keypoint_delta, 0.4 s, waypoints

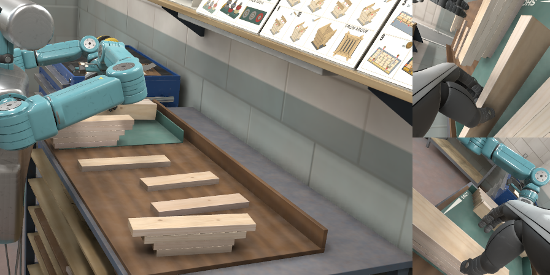R -310 543 1934, -4 100 6, -44 -7 90, 68, tips 15 5 124, 21 89 126, 4 88 126. L -281 610 2159, 32 94 13, -42 2 91, 12, tips 16 -31 124, 21 -57 125, 5 -57 126. Base. Camera 696, 3 31 95, 100 -10 0

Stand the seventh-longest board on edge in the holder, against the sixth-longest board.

R481507509507494489513507482t500500500i500500500m500501500 L500504501503499495494501515t499483495i499510496m500508496 B500500500
